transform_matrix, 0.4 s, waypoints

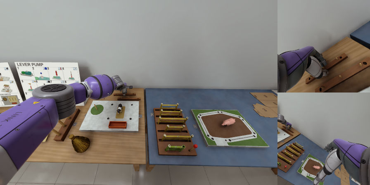R 274 -400 471, 0 0 -100, 100 0 0, 96, tips 15 -12 123, 21 106 124, 4 106 125, -13 107 122. L 681 114 16, 0 0 -100, -100 0 0, 11, tips 15 -33 124, 24 -59 125, 7 -58 125, -10 -41 58. Base. Head 0 45. Camera 155 0 549, 71 0 -70, 0 -100 0
right matrix: 0.000 1.000 0.001 0.274 1.000 0.000 0.003 -0.400 0.003 0.001 -1.000 0.471; gripper: 0.096; thumb: 0.015 -0.012 0.123; index: 0.021 0.106 0.124; middle: 0.004 0.106 0.125; ring: -0.013 0.107 0.122
left matrix: 0.003 -1.000 -0.001 0.681 -1.000 -0.003 0.001 0.114 -0.001 0.001 -1.000 0.016; gripper: 0.011; thumb: 0.015 -0.033 0.124; index: 0.024 -0.059 0.125; middle: 0.007 -0.058 0.125; ring: -0.010 -0.041 0.058
base: 0.000 0.000 0.000
head: 0.001 0.780

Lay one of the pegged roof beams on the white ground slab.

right matrix: 0.000 1.000 0.002 0.274 1.000 0.000 0.003 -0.400 0.003 0.002 -1.000 0.471
left matrix: 0.004 -1.000 0.001 0.659 -1.000 -0.004 0.000 0.128 0.000 -0.001 -1.000 0.064; gripper: 0.000; thumb: 0.017 -0.051 0.118; index: 0.023 -0.052 0.122; middle: 0.005 -0.050 0.122; ring: -0.010 -0.041 0.057
